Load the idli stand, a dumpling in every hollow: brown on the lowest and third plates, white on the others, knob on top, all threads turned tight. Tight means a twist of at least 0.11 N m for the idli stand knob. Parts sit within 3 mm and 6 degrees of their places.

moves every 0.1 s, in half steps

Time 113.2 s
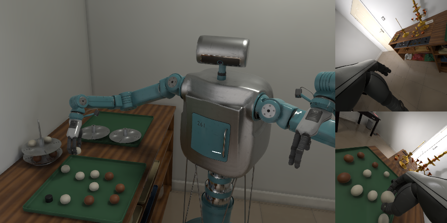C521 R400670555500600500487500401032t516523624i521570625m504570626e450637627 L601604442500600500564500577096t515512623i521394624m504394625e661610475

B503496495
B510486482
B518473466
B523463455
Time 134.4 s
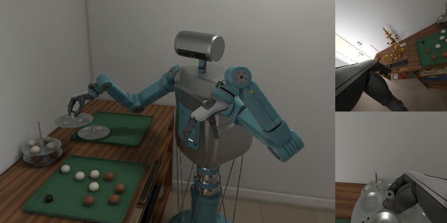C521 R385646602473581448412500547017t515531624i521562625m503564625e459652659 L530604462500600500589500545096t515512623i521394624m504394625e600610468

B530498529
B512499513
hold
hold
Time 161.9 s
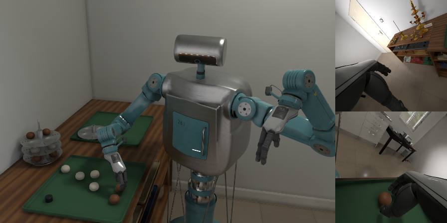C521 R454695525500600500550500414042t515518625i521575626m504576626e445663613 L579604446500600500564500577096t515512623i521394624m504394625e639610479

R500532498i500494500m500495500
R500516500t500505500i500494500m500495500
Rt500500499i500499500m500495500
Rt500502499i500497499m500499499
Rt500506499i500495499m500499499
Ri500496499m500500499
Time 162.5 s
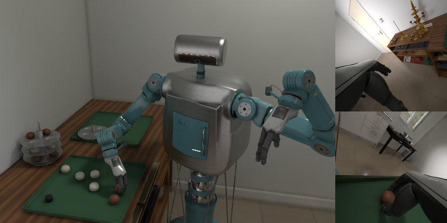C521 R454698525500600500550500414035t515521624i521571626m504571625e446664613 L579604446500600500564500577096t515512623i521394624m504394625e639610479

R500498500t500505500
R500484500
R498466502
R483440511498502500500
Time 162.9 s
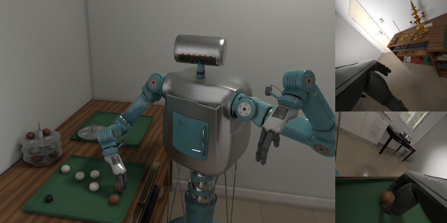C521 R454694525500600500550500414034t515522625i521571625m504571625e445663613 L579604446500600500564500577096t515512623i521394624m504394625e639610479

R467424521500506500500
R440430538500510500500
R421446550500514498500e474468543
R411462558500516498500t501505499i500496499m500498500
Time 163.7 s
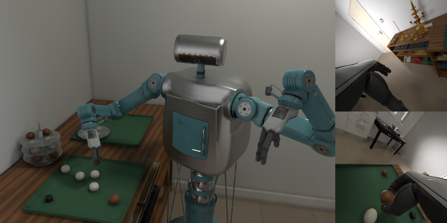C521 R423675545501600500533500405032t515523624i521570625m504570625e436650630 L579604446500600500564500577096t515512623i521394624m504394625e639610479

R405480561500518500500
R405480561500516500500
R405480561502516502500
R405480561502518502500e491476514
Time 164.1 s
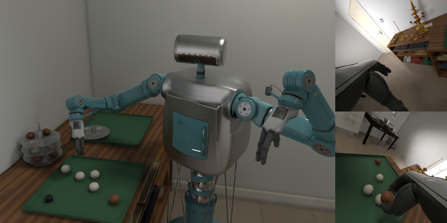C521 R403671558501600499521499402032t515523624i521570625m504570625e434643637 L579604446500600500564500577096t515512623i521394624m504394625e639610479

R405478561502518500500
R405480561500518500500
R405480561500518500500
R405480561502518500500
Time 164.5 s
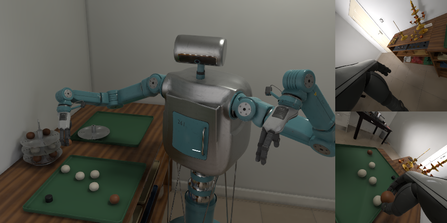C521 R383667571501600499508499400031t515523624i521570625m504570625e431637637 L579604446500600500564500577096t515512623i521394624m504394625e639610479

R405478561502518502500
R407480560502516502500
R414482555502516502500
R436486541502512500500
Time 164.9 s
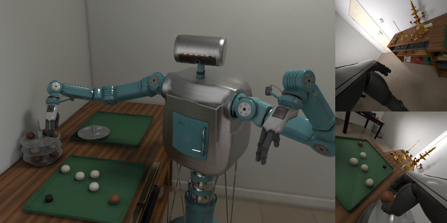C521 R364662584501600499496499400031t515523624i521570625m504570625e425630632 L579604446500600500564500577096t515512623i521394624m504394625e639610479

R458490526502508500500
R479496512
hold
hold
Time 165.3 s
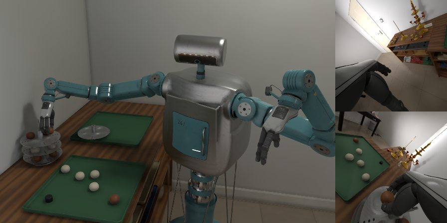C521 R358661587501600500492500400031t515523624i521570625m504570625e423626628 L579604446500600500564500577096t515512623i521394624m504394625e639610479

hold
R500508498
R500518498
R500532500
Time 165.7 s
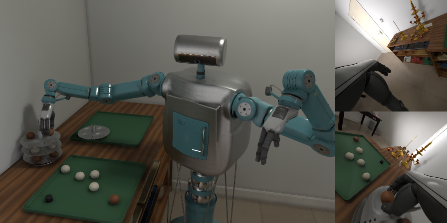C521 R358664587500600500492500400031t515523624i521570625m504570625e423627628 L579604446500600500564500577096t515512623i521394624m504394625e639610479

R498540500
R500536500
R500526498t501503500i500497500
Rt500501500i500499500
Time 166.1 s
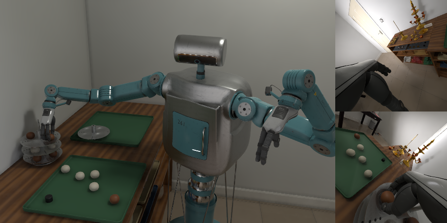C521 R358670587500600500492500400031t515523624i521570625m504570625e424630628 L579604446500600500564500577096t515512623i521394624m504394625e639610479

R500504500t500499500i500501500m500501500
Rt500499500i500502500m500502500
R500498500t500498500i500502500m500503500
R500486500t500498500i500503500m500503500
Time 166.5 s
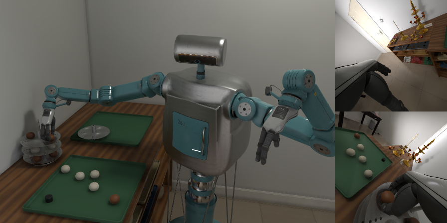C521 R358670587500600500492500400036t515521624i521572625m504573625e424630628 L579604446500600500564500577096t515512623i521394624m504394625e639610479

R502470498t500495500i500505500m500505500
R518454483
R540450466
R563472448
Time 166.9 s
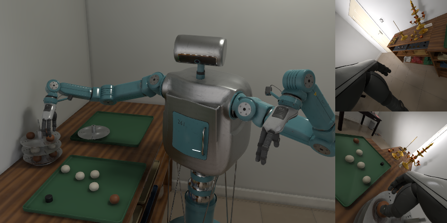C521 R362662584500600500492500400044t515517624i521577625m504577625e425630631 L579604446500600500564500577096t515512623i521394624m504394625e639610479

R577498439
R584516432498500500500
R585522431
R583526430
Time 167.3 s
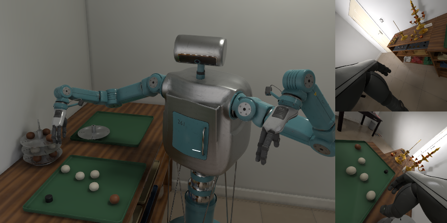C521 R381665568500600500492500400045t515517624i521577625m504577625e430636637 L579604446500600500564500577096t515512623i521394624m504394625e639610479

R583526430
R582526432
R582526432
R582526432
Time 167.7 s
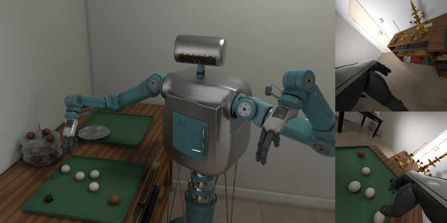C521 R398670554500600500492500400045t515517624i521577625m504577625e433643636 L579604446500600500564500577096t515512623i521394624m504394625e639610479

R582524432
R582524432
R582524432
R582526432
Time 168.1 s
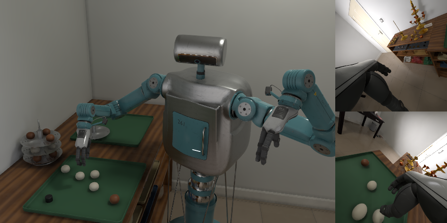C521 R415675539500600500492500400045t515517624i521577625m504577625e435650629 L579604446500600500564500577096t515512623i521394624m504394625e639610479

R580526432
R582526432
R583524430
R582524432
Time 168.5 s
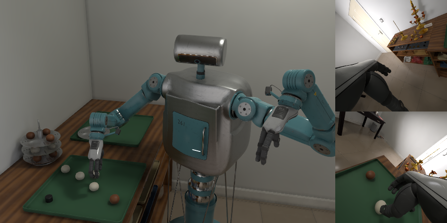C521 R431680527500600500492500400045t515517624i521577625m504577625e439657617 L579604446500600500564500577096t515512623i521394624m504394625e639610479

R582524432
R578524435
R572524440
R555516455
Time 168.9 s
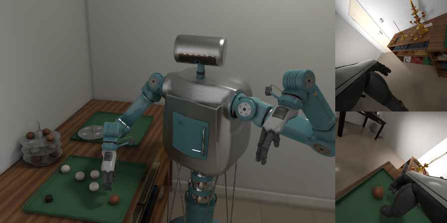C521 R447685513500600500492500400045t515517624i521577625m504577625e445664604 L579604446500600500564500577096t515512623i521394624m504394625e639610479

R535510471
R515506487
R505502497
hold
hold
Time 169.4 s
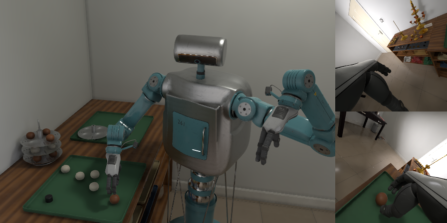C521 R452687509500600500492500400045t515517624i521577625m504577625e447665600 L579604446500600500564500577096t515512623i521394624m504394625e639610479

hold
hold
R499508494
R498520489
R499538485
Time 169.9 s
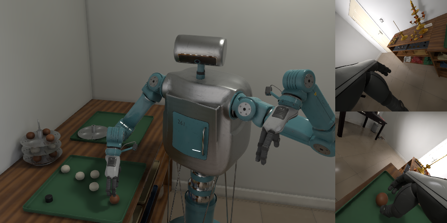C521 R451689508500600500492500400045t515517624i521577625m504577625e448665599 L579604446500600500564500577096t515512623i521394624m504394625e639610479

R501550486t500504500i500497500m500498500
R500546492t500507500i500495500m500495500
R500532498t500506500i500495500
R500516500t500505500i500495500m500495500
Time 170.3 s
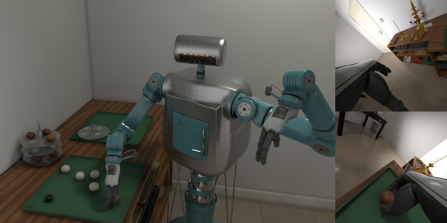C521 R451697506500600500492500400037t515521625i521573625m504573625e450667600 L579604446500600500564500577096t515512623i521394624m504394625e639610479

Rt500499500i499500500m500495500
Rt500502500i500499500m499500500
Rt501506499i500497500
R500502502t501506499m500501500
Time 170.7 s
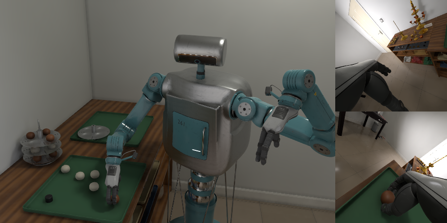C521 R451698506500600500492500400036t515521625i521572626m504572625e451667600 L579604446500600500564500577096t515512623i521394624m504394625e639610479

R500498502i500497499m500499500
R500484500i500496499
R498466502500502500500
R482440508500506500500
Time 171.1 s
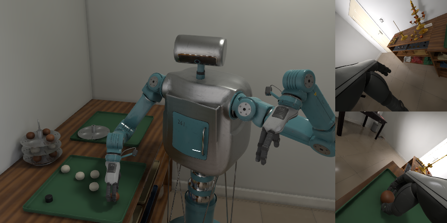C521 R451693507500600500491500400034t515523624i521572625m504572625e450667600 L579604446500600500564500577096t515512623i521394624m504394625e639610479

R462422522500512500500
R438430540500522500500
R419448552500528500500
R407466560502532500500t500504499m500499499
